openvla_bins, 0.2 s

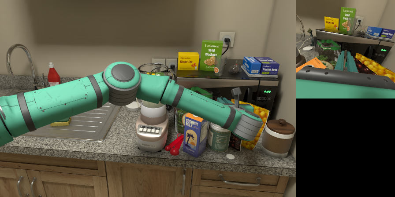R 305 10 923, 6 -25 97, 100 2 -5, 12. Camera 618, -1 -90 -43

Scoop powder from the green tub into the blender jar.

128 145 132 128 130 129 0
